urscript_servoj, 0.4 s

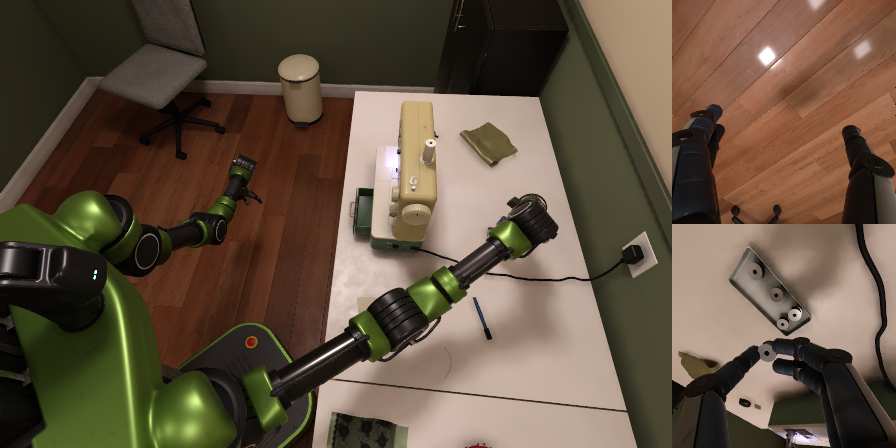R joints 8 76 35 26 -63 166, 893 -253 843, 19 25 -95, -96 -13 -23, 12, tips 0 -33 146, 12 -3 138, -12 -6 136. L joints 41 32 51 -27 -113 -45, 441 593 406, 0 0 -100, -100 0 0, 126, tips 0 75 145, 12 -74 147, -12 -74 147. Torso joints 260. Camera 239 -391 1690, 30 44 -85, 78 -63 -4
servoj([0.1403, 1.3301, 0.6190, 0.4461, -1.0946, 2.9016]) # right
rq_move(231) # right
set_thumb([0.000, -0.033, 0.146]) # right
set_index([0.012, -0.003, 0.138]) # right
set_middle([-0.012, -0.006, 0.136]) # right
servoj([0.7133, 0.5669, 0.8932, -0.4745, -1.9805, -0.7876]) # left
rq_move(0) # left
set_thumb([0.000, 0.075, 0.145]) # left
set_index([0.012, -0.074, 0.147]) # left
set_middle([-0.012, -0.074, 0.147]) # left
set_torso([0.260])

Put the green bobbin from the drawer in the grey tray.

servoj([0.1495, 1.3024, 0.5155, 0.4365, -0.9533, 2.9279]) # right
rq_move(255) # right
set_thumb([0.000, -0.026, 0.145]) # right
set_index([0.012, -0.011, 0.133]) # right
servoj([0.7134, 0.5673, 0.8914, -0.4740, -1.9790, -0.7869]) # left
